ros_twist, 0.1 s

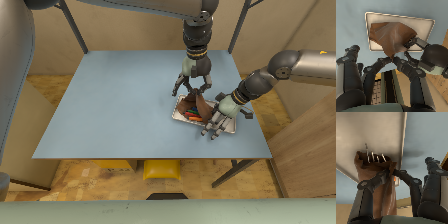R 464 -186 38, 2 41 -91, -95 29 11, 0, tips 0 -11 144, 23 80 144, 0 6 144, -23 86 142. L 510 -111 156, -10 -13 -99, -28 -95 15, 0, tips 0 11 145, 23 -78 145, 0 -5 147, -23 -77 145. Base. Camera 127 -3 575, 57 0 -82, -1 -100 0

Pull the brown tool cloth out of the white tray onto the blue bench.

right_twist: {linear: {x: 0.000, y: 0.000, z: 0.026}, angular: {x: 0.00, y: 0.00, z: 0.00}}
right_gripper: {position: 0.000}
right_thumb: {thumb_x: 0.000, thumb_y: 0.000, thumb_z: 0.000}
right_index: {index_x: 0.000, index_y: 0.000, index_z: 0.000}
right_middle: {middle_x: 0.000, middle_y: 0.000, middle_z: 0.000}
right_ring: {ring_x: 0.000, ring_y: -0.009, ring_z: 0.006}
left_twist: {linear: {x: 0.011, y: 0.012, z: -0.012}, angular: {x: 0.00, y: 0.00, z: 0.00}}
left_gripper: {position: 0.000}
left_thumb: {thumb_x: 0.000, thumb_y: 0.000, thumb_z: 0.000}
left_index: {index_x: 0.000, index_y: 0.000, index_z: 0.000}
left_middle: {middle_x: 0.000, middle_y: 0.000, middle_z: 0.000}
left_ring: {ring_x: 0.000, ring_y: 0.000, ring_z: 0.000}
cmd_vel: {linear: {x: 0.000, y: 0.000}, angular: {z: 0.00}}
